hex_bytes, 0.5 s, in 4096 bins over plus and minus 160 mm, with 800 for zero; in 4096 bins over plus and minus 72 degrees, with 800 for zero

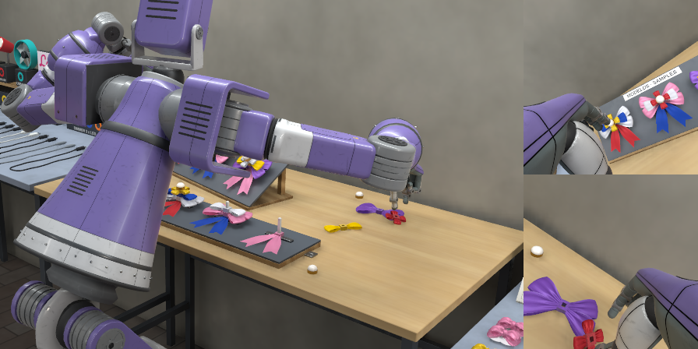R 367 634 1706, 0 100 0, 66 0 76, 24, tips 15 20 125, 15 74 126, 7 44 75, -10 41 66. L -311 440 1950, 0 100 0, -62 0 -78, 96, tips 15 12 123, 21 -106 124, 4 -106 125, -13 -107 122. Base. Camera 690, 1 32 95, 100 -3 0

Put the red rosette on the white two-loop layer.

7BE82C8197F8836819C07800800800800800800800800800800800800800800800800800800000800800800800800800800800800800800800800800800
